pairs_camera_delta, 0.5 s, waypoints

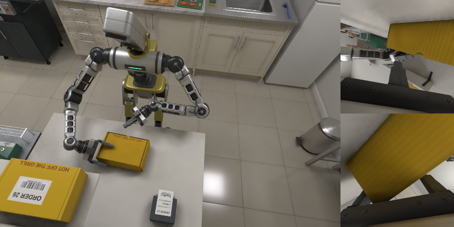R -346 233 1089, 90 35 25, 33 -94 11, 100. L -264 73 1147, -79 58 -17, 59 68 -43, 0. Base. Camera 1118, 4 -56 -83

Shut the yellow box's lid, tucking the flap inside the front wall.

R: position x=-7 y=-21 z=-45 rotation rx=-2.2 ry=-5.3 rz=+0.7 grip=+1 | L: position x=+62 y=+10 z=-5 rotation rx=-11.9 ry=+6.0 rz=-1.4 | base forward=+0 left=+0 turn_left=+0.0
